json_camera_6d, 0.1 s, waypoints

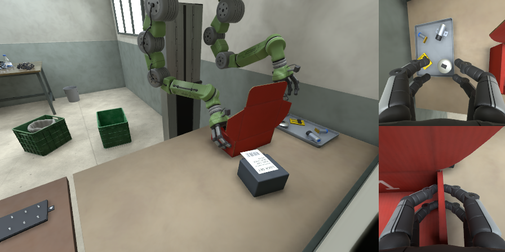R 167 82 746, 30 92 -26, -89 17 -42, 4, tips 19 -13 146, 18 8 146, -18 9 143, -18 -14 143. L 492 -154 872, 39 88 27, -85 46 -27, 48, tips 19 32 146, 18 -32 147, -18 -32 147, -18 32 147. Base. Camera 488, 1 -87 -50
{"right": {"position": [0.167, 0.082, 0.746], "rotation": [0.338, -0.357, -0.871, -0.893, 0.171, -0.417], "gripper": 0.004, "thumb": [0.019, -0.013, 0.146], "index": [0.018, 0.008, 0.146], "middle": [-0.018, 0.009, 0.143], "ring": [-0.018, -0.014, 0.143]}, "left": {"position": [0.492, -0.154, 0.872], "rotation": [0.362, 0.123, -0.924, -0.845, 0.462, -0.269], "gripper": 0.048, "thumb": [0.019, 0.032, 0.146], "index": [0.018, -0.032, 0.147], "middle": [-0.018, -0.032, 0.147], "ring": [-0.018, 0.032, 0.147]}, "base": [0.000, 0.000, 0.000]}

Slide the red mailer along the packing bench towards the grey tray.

{"right": {"position": [0.166, 0.083, 0.745], "rotation": [0.336, -0.358, -0.871, -0.893, 0.173, -0.416], "gripper": 0.000, "thumb": [0.019, -0.002, 0.142], "index": [0.018, -0.009, 0.139], "middle": [-0.018, 0.005, 0.142], "ring": [-0.018, -0.010, 0.142]}, "left": {"position": [0.492, -0.153, 0.871], "rotation": [0.361, 0.124, -0.924, -0.845, 0.464, -0.268], "gripper": 0.048, "thumb": [0.019, 0.032, 0.146], "index": [0.018, -0.032, 0.147], "middle": [-0.018, -0.032, 0.147], "ring": [-0.018, 0.032, 0.147]}, "base": [0.001, 0.084, -0.018]}
